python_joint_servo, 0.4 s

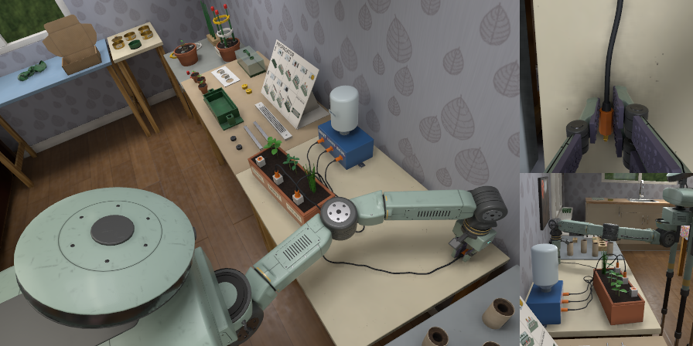R joints -18 98 97 49 79 90 144, 903 -78 18, 0 0 -100, -10 100 0, 13. Torso joints 592. Base. Camera 311 -366 1001, 14 69 -71, 90 -39 -20
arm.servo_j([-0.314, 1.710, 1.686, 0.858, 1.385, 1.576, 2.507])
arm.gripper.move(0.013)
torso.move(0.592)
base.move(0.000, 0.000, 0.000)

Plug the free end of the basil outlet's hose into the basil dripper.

arm.servo_j([-0.312, 1.720, 1.681, 0.853, 1.381, 1.587, 2.505])
arm.gripper.move(0.000)
